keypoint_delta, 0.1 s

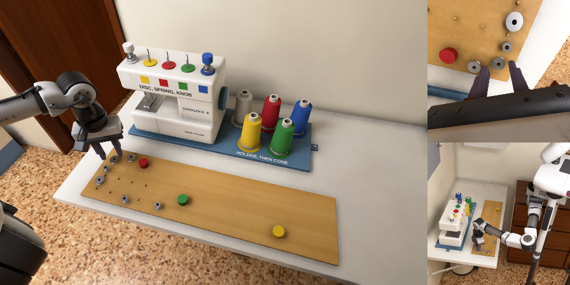R -302 545 427, 0 100 0, -97 0 -24, 36. Base. Camera 588, -1 76 65, 100 1 0

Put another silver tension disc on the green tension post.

R500518500496500499504500501 B500500500
